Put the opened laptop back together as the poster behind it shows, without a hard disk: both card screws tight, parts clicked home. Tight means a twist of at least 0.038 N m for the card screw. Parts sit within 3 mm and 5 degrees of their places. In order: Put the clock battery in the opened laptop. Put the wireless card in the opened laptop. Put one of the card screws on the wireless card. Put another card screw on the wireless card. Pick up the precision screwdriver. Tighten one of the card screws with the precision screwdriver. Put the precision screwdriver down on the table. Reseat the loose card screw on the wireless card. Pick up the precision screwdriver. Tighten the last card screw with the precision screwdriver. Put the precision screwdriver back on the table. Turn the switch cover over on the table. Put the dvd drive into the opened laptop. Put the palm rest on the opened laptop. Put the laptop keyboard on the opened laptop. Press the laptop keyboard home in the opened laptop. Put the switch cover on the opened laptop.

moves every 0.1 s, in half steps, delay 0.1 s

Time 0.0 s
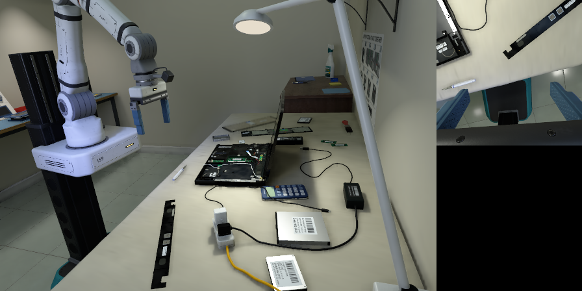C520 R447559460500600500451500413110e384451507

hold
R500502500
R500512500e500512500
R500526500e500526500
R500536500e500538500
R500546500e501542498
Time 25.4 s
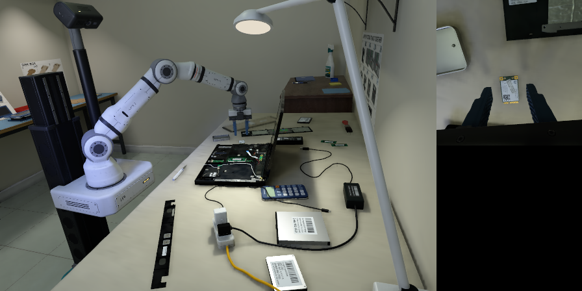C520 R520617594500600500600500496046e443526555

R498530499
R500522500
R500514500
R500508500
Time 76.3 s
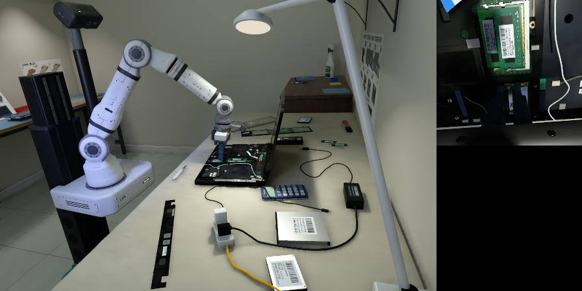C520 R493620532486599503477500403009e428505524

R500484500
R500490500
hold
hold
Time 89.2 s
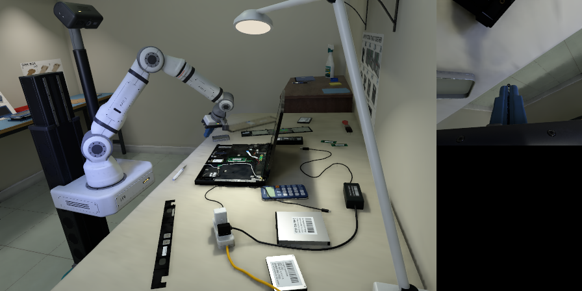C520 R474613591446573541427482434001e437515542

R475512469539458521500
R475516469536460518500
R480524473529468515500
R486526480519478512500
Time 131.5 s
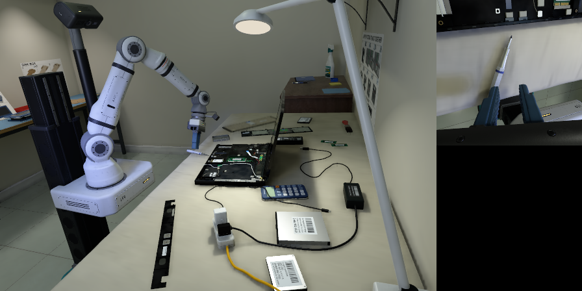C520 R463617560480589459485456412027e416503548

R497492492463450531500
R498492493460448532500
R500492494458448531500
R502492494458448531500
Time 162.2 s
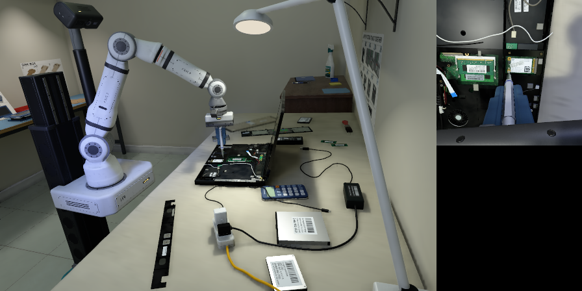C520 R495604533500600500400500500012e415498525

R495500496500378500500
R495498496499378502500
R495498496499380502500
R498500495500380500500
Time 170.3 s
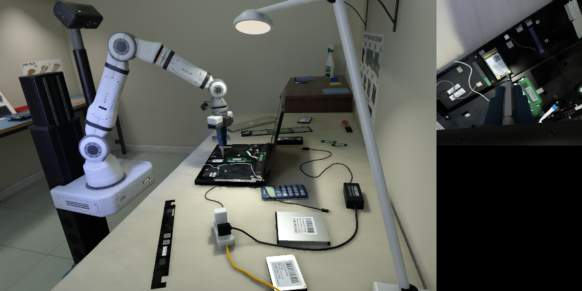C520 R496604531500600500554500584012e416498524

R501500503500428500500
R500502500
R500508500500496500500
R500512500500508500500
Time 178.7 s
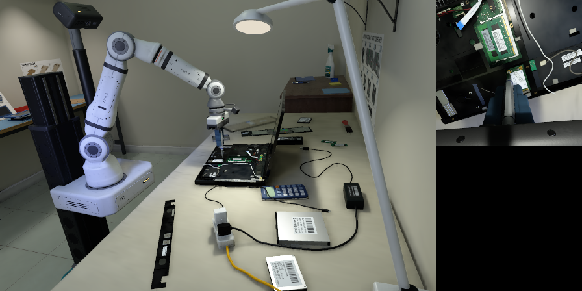C520 R494604532500600499444499417012e415498524

R507514505503622499500
R507514503503624499500
R508514501502624501500
R506514500503622499500
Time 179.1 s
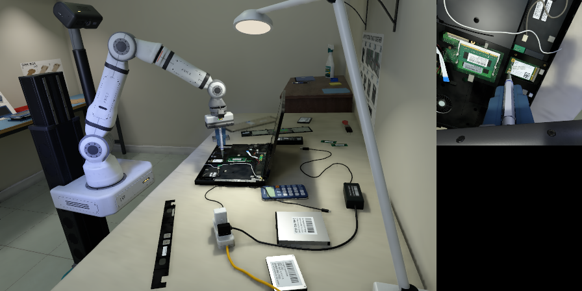C520 R495604533500600499400500491012e416498525

R507514498503622499500
R506514496500624500500
R506514496500624500500
R504514495500614500500
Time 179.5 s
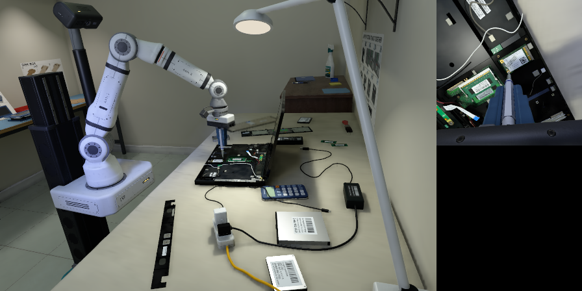C520 R496604533500600500439500580012e417499524

R501514496500572500500
R501514498500528500500
hold
R500514500500502500500
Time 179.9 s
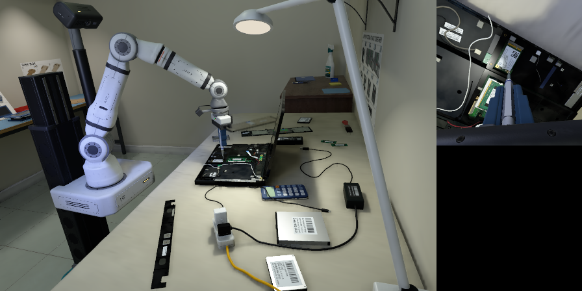C520 R497604532500600500467500594012e417499524

R500512500
R500504500
R500498500500494500500
R499496502500452500500
R496496505500406500500
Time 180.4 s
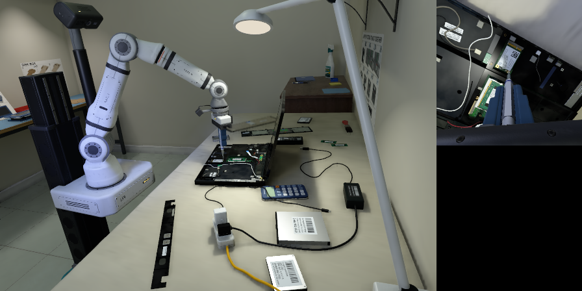C520 R497604532500600500466500594012e417499524

R496498505500384500500
R494500504500380500500
R495500502500380500500
R493500502500380500500
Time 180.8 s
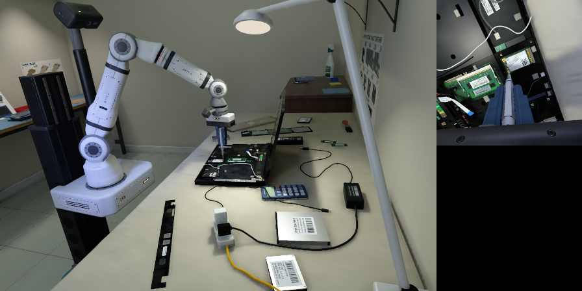C520 R496604533500600500410500543012e416498524

R494500500500380500500
R494500500500380500500
R494500498500380500500
R495500496500378500500
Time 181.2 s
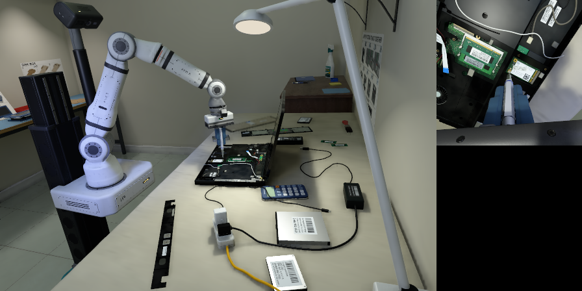C520 R495604533500600500410500457012e415498524

R496500494500378500500
R496500494500380500500
R498500493500380500500
R498498493498380499500
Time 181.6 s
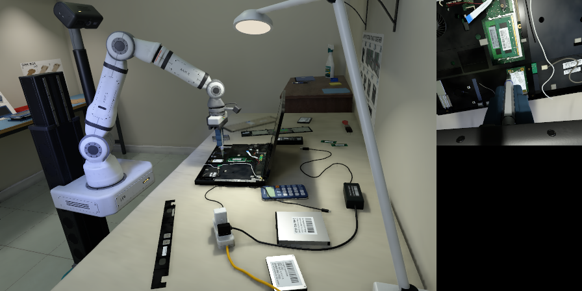C520 R494604532500600500477500403012e415498524

R500500494498380499500
R502500494500378500500
R504500495500378500500
R506500496500380500500
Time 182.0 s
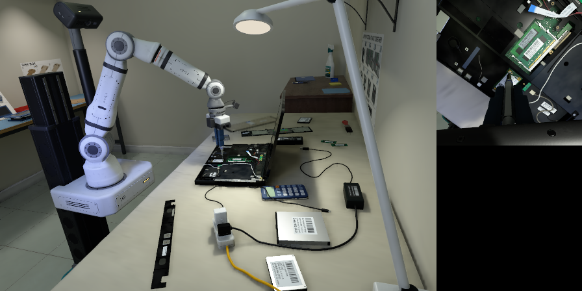C520 R494604531500600500562500421012e415498524

R506498496500380500500
R507500498500380500500
R506500500500380500500
R506500502499378497500
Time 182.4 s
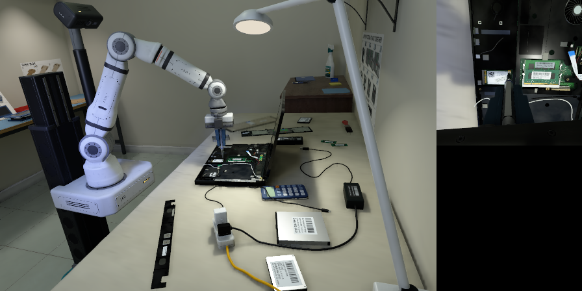C520 R495604530500600500600500510012e416498523

R506500502501378498500
R503498503500380500500
R505500504500380500500
R502500505500388500500
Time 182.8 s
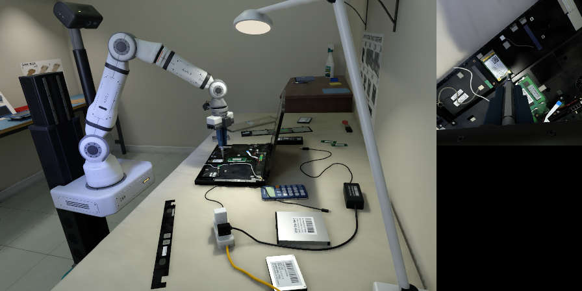C520 R496604530500600500564500577012e416498524

R500500504500428500500
R501502503
R500508500
R500512500500508500500
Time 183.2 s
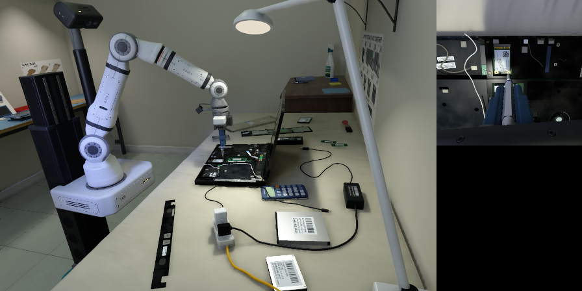C520 R497604531500600500515500599012e417499524

R499512497500550500500
R498514495500594500500
R496514494500618500500
R493514495500622500500
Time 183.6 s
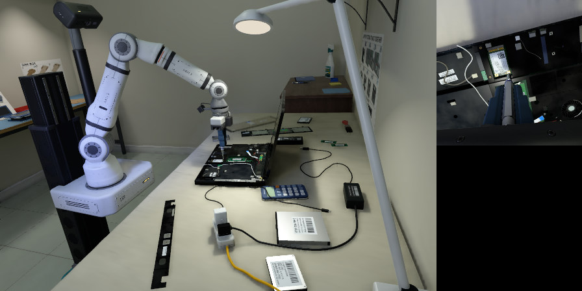C520 R497604531500600500547500588012e417499524

R493512497500622500500
R493512497501624503500
R494514500501624503500
R493512502501622503500
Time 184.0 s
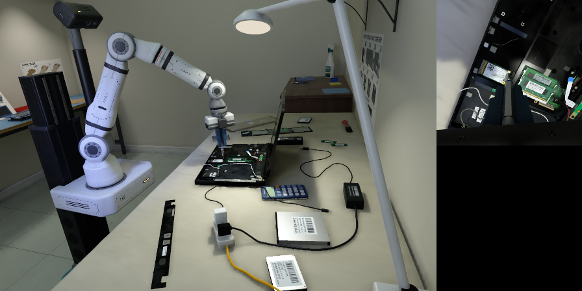C520 R495604530501600500598499519012e416498523

R492512503501622503500
R492514503501624503500
R493512506501624503500
R495512507501622503500
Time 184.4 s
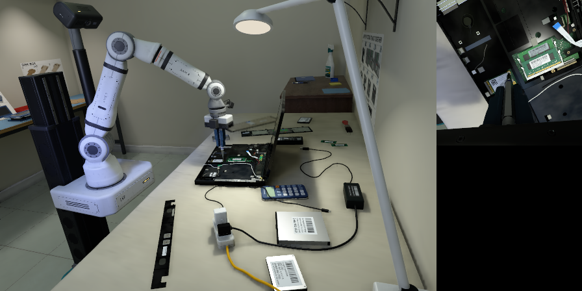C520 R494604530501600500576499435012e415498524

R497512507502622501500
R499512508502624501500
R499512508502624501500
R502512507502622501500
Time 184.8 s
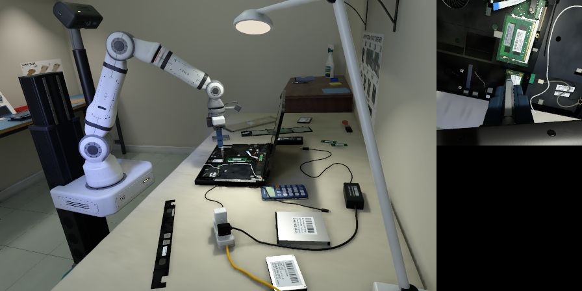C520 R494604531501600499497499400012e415498524

R503512508502622501500
R504512506502622501500
R507512505502624501500
R507512503503624499500
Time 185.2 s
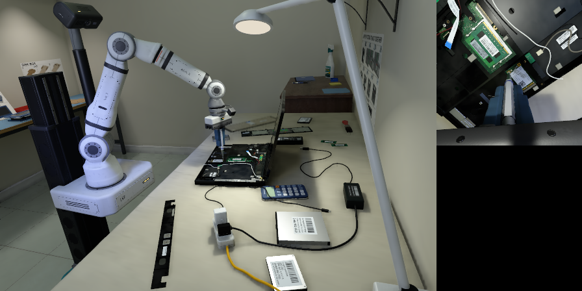C520 R494604533500600499420499440012e415498525

R506512502503622499500
R506514500503622499500
R507514498502624501500
R507512498502624501500
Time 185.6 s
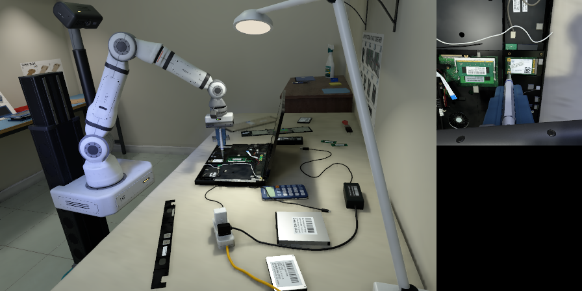C520 R496604533500600500406500535012e417499525

R506512496500622500500
R504512495501614498500
R501512496501574498500
R501512498500530500500
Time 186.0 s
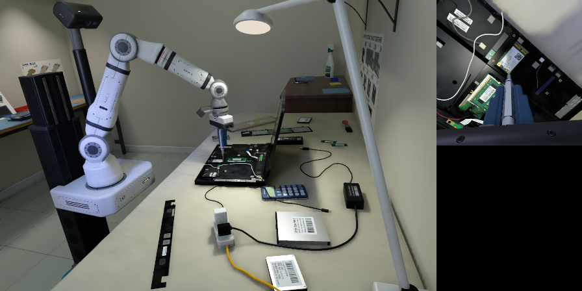C520 R497604532500600500456500590012e417499524

hold
hold
R500504500
R500498500500492500500
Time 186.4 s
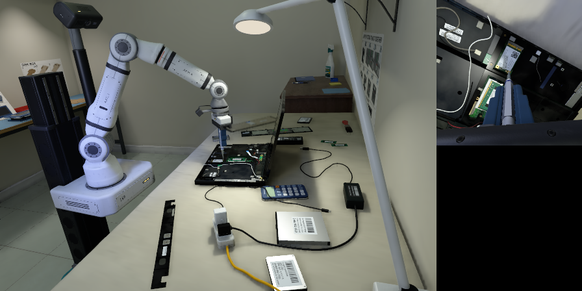C520 R497604532500600500468500595012e417499524

R499496504500450500500
R496496505501406498500
R496498505501386498500
R494500504500380500500
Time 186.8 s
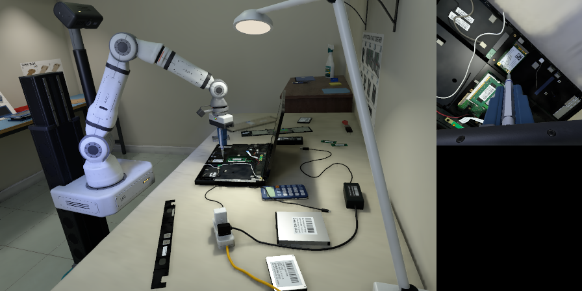C520 R496604533500600500429500570012e416498524

R495500502500380500500
R493500502500380500500
R494500500500380500500
R494500500500378500500
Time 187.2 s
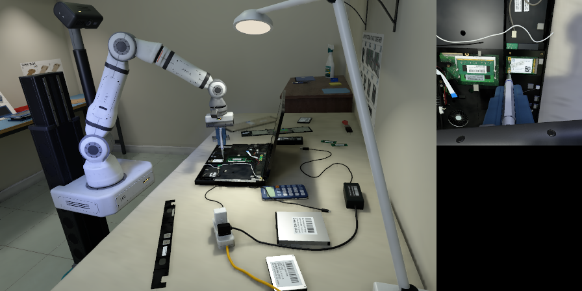C520 R495604533500600500400500500012e416498524

R494500498500380500500
R495500496500380500500
R496500494498380499500
R497500492498378499500
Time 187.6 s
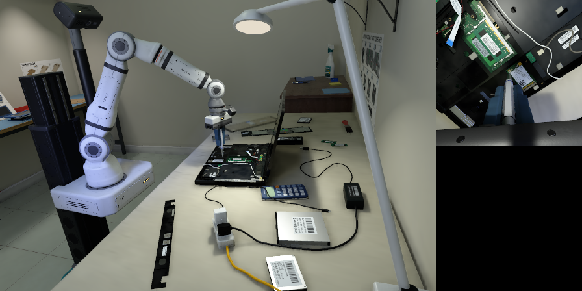C520 R494604533500600500437500422012e415498524

R498498493500378500500
R500498494500380500500
R500500494500380500500
R502500494500380500500
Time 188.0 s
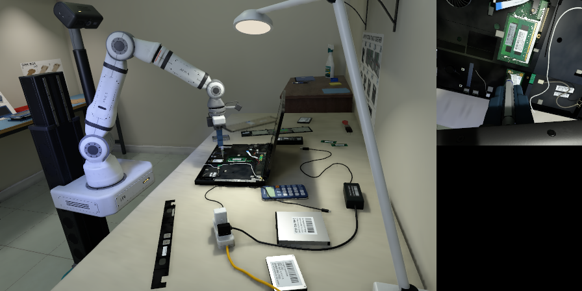C520 R494604531500600500522500402012e415497524

R504500495500380500500
R504500495498380499500
R505500498498378499500
R507500498500378500500
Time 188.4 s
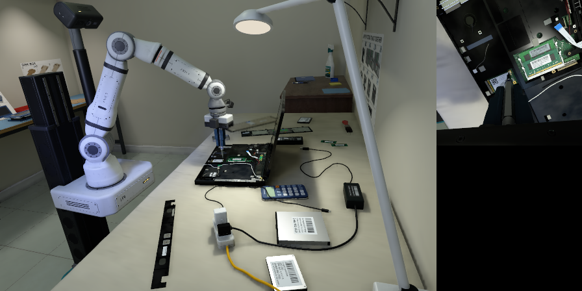C520 R494604530500600500594500466012e415498524

R506500500500380500500
R506498500500380500500
R505498504500380500500
R505500504500380500500
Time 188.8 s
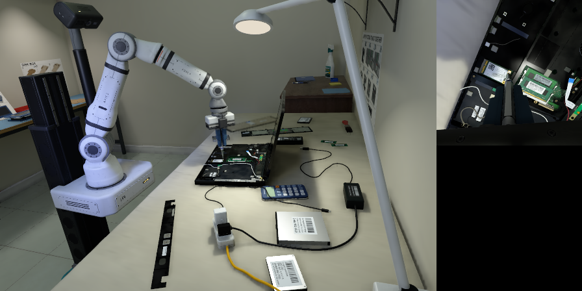C520 R496604530500600500591500542012e416498524

R504500506501378498500
R502500505501386498500
R501500503500428500500
R500502500
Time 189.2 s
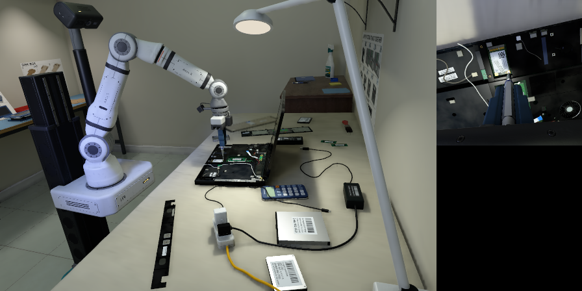C520 R497604531500600500519500598012e417499524

R500508500
R500512500500508500500
R498512499500550500500
R497512497502594501500
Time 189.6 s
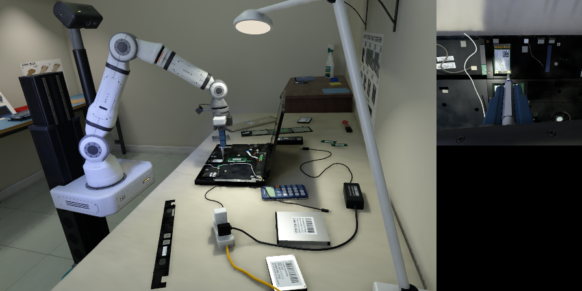C520 R497604531500600500516500599012e417499524

R495512496502616501500
R495512496502622501500
R494512498499624502500
R494512500501624503500
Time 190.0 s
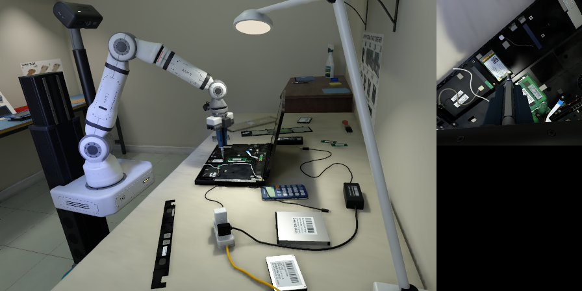C520 R496604530501600500580500560012e417498524

R494512500502624501500
R493512502502624501500
R492512503500622500500
R493512506499622502500
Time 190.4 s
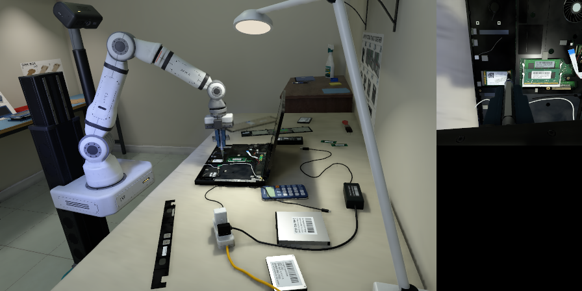C520 R495604530500600500597500474012e416498523

R495512507502624501500
R495512507502624501500
R497512507502622501500
R499512508502622501500
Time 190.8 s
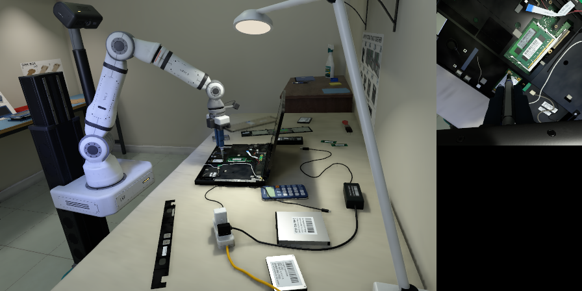C520 R494604531501600499540499408012e415498524

R502512507502622501500
R502512507502622501500
R504512506502624501500
R504512506502624501500
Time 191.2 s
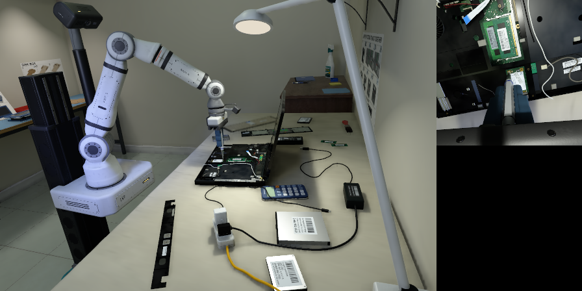C520 R494604532500600499454500411012e415498524

R505512504502622501500
R506512502502622501500
R506512500502624501500
R506512500502624501500
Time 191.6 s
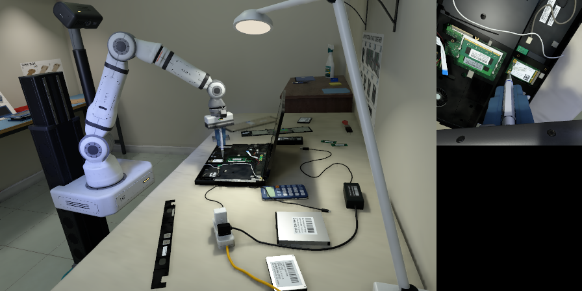C520 R495605533500600499402500480012e416498525

R505512498502622501500
R505512498502622501500
R504512495500624500500
R504512495500616500500
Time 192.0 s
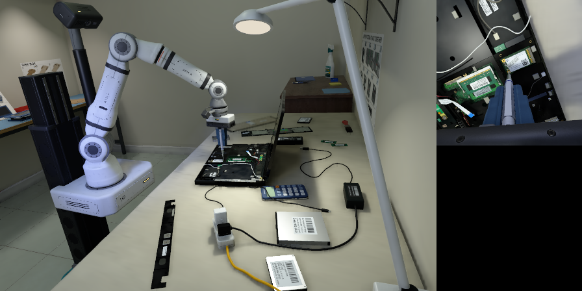C520 R496605533500600500423500564012e417499524

R501512496500574500500
hold
R500512500500506500500
hold
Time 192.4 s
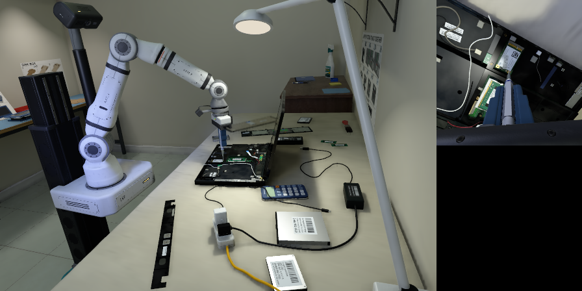C520 R497605532500600500467500595012e417499524

hold
R500504500
R499498502500492500500
R499496504500450500500
R496496505500406500500
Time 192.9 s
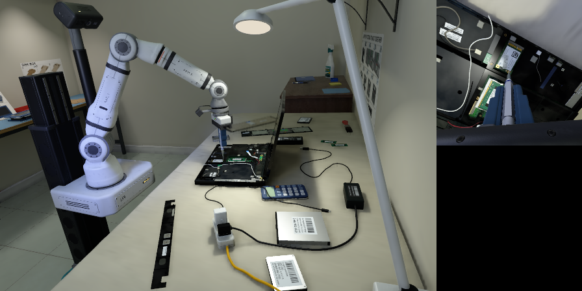C520 R497604532500600500466500594012e417499524

R496498505500386500500
R494500504500380500500
R495500502500380500500
R493500502500380500500
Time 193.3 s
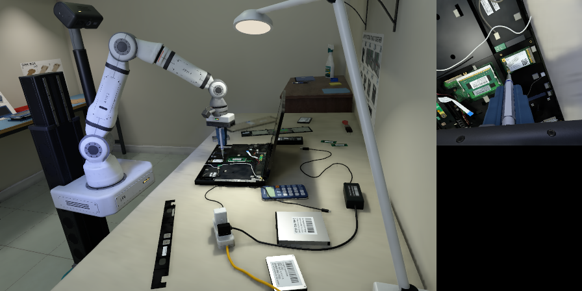C520 R496604533500600500405500533012e416498525

R494500500500380500500
R494500498500380500500
R495500496500380500500
R495500496500378500500
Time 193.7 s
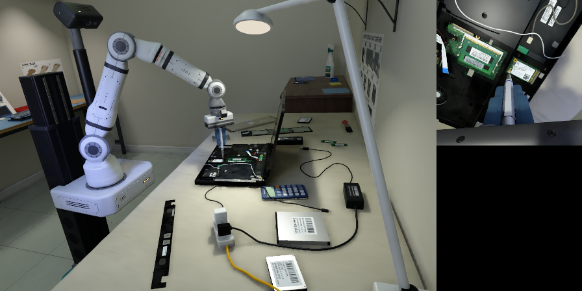C520 R495604533500600500410500457012e415498524

R495500496500378500500
R496500494500380500500
R498500493498380499500
R500498494498380499500
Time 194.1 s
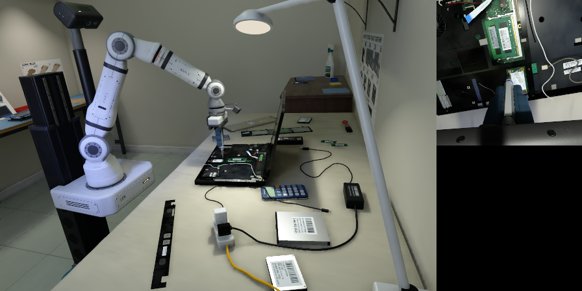C520 R494604532500600501477500403012e415498524

R502498494500378500500
R502500494500378500500
R502500494500380500500
R504500495498380499500
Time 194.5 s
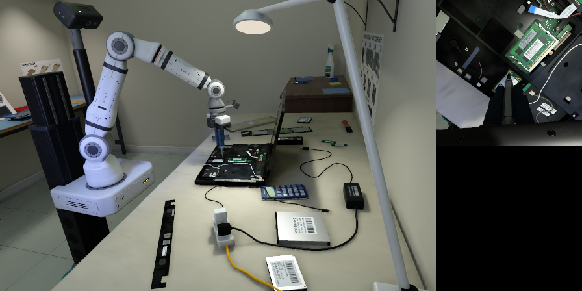C520 R494604531500600500562500422012e415498524

R506500496500380500500
R507500498500380500500
R506500500500380500500
R506500502500378500500
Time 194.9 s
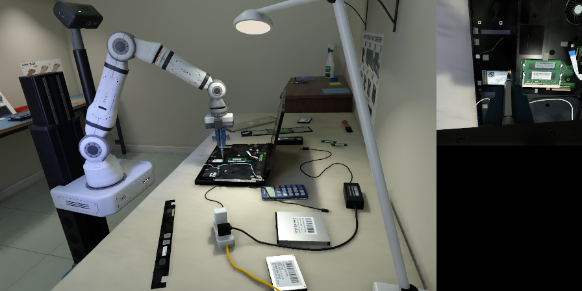C520 R495604530500600500600500510012e416498523

R505500504501378498500
R505498504501380498500
R502498505500380500500
R502500505500388500500
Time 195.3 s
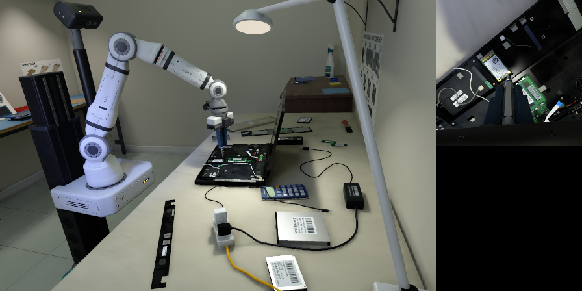C520 R496604531500600500564500577012e416498524

R503500503500428500500
R502502501
R500512500500496500500
R498520499500508500500
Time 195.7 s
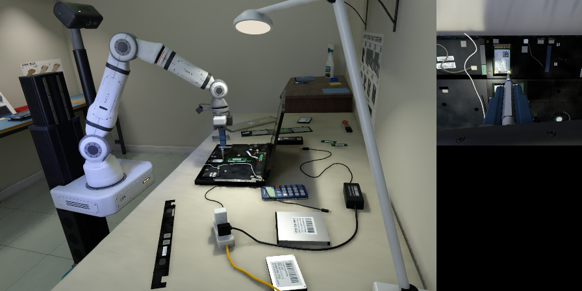C520 R497605531500600500515500599012e417499524

R497520497500550500500
R498520495500594500500
R495520496501618503500
R495520496501622503500
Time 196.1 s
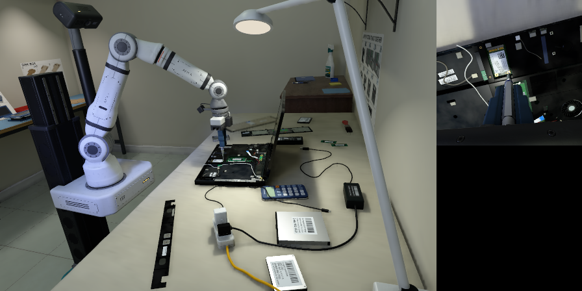C520 R497605531501600500547500588012e417499524

R493520497499622502500
R492520499500624500500
R491520501500624500500
R493520502501622503500
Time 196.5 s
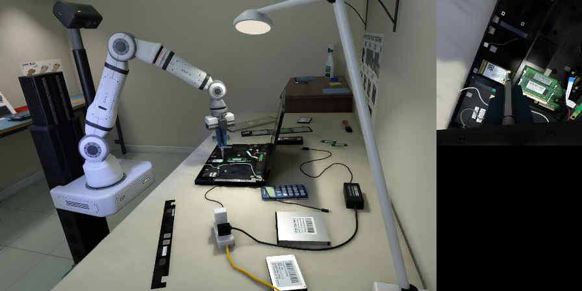C520 R495605530501600500598499519012e416498523

R494520504503622503500
R494520504501624503500
R495520507502624501500
R495520507502622501500
